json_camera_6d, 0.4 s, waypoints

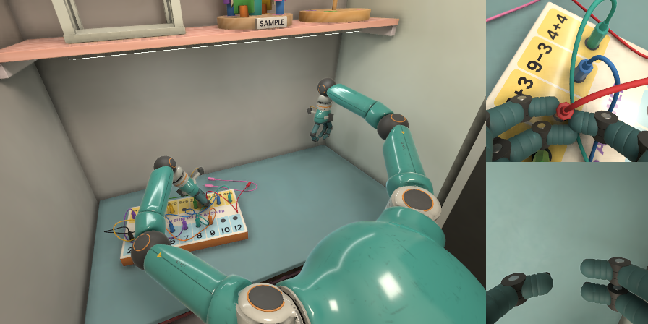R 344 -100 1146, 4 85 53, 76 -37 54, 23, tips 0 -21 129, 12 19 131, -12 19 131. L -140 156 990, 51 60 62, 57 31 -76, 0, tips 0 10 129, 12 -14 132, -12 2 127. Base. Camera 716, -4 -84 -54
{"right": {"position": [0.344, -0.100, 1.146], "rotation": [-0.654, -0.381, 0.654, 0.756, -0.369, 0.541], "gripper": 0.023, "thumb": [0.000, -0.021, 0.129], "index": [0.012, 0.019, 0.131], "middle": [-0.012, 0.019, 0.131]}, "left": {"position": [-0.140, 0.156, 0.990], "rotation": [0.650, -0.737, 0.186, 0.568, 0.308, -0.763], "gripper": 0.000, "thumb": [0.000, 0.010, 0.129], "index": [0.012, -0.014, 0.132], "middle": [-0.012, 0.002, 0.127]}, "base": [0.000, 0.000, 0.000]}

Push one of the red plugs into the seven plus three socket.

{"right": {"position": [0.344, -0.100, 1.146], "rotation": [-0.654, -0.381, 0.654, 0.756, -0.369, 0.540], "gripper": 0.023, "thumb": [0.000, -0.021, 0.129], "index": [0.012, 0.019, 0.131], "middle": [-0.012, 0.019, 0.131]}, "left": {"position": [-0.140, 0.170, 0.997], "rotation": [0.645, -0.745, 0.169, 0.566, 0.318, -0.760], "gripper": 0.000, "thumb": [0.000, -0.006, 0.117], "index": [0.012, 0.005, 0.122], "middle": [-0.012, 0.006, 0.123]}, "base": [0.000, 0.000, 0.000]}
